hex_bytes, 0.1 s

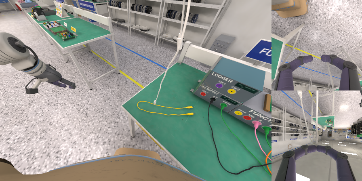R 73 -58 221, -40 26 88, -91 0 -41, 0, tips 0 -8 131, 0 5 132. L -334 340 307, 6 96 29, -98 0 20, 19, tips 0 18 130, 0 -17 130. Base. Camera 1383, 0 77 64, 100 0 0

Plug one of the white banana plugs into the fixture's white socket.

8038007F8800800800FEE800800800800800800800800800800800800DA5800800800800800800800800800
